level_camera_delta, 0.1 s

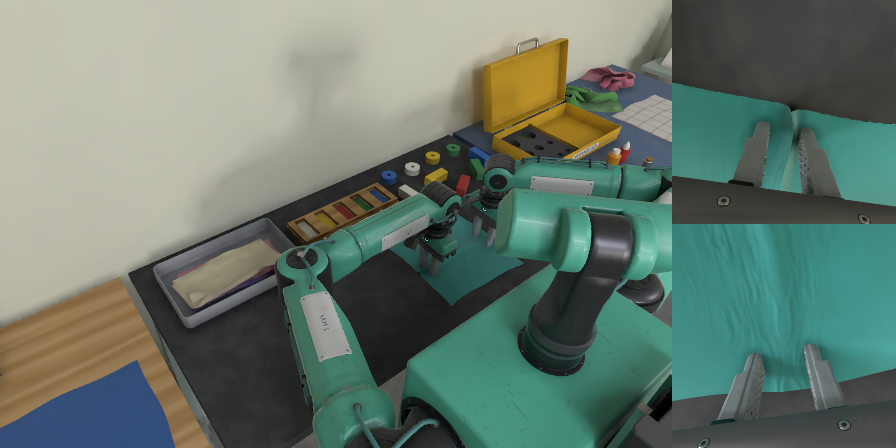R 387 884 967, 0 100 0, -56 0 83, 36. L 228 884 858, 0 100 0, -57 0 82, 25. Base. Camera 1748, 0 65 76, 100 0 0

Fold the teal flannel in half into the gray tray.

R499502500500500500499 L500502500500500500499 B500500500
